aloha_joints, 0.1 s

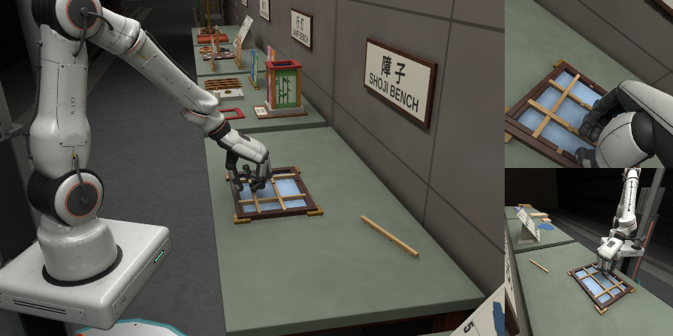R joints -68 8 128 -61 31 82, 304 450 36, -6 2 -100, 91 42 -5, 18, tips 21 45 176, 33 84 176, 9 84 176, -14 58 92, -30 56 84. Torso joints 322. Camera 680 -669 634, -28 87 -42, 96 29 -4
[-1.188, 0.131, 2.241, -1.073, 0.535, 1.428, 0.13, 0.021, 0.045, 0.176, 0.033, 0.084, 0.176, 0.009, 0.084, 0.176, -0.014, 0.058, 0.092, -0.030, 0.056, 0.084, 0.322]

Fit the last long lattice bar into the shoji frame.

[-1.186, 0.145, 2.245, -1.068, 0.528, 1.429, 0.17, 0.021, 0.044, 0.176, 0.035, 0.090, 0.179, 0.010, 0.090, 0.179, -0.014, 0.057, 0.094, -0.030, 0.056, 0.085, 0.321]
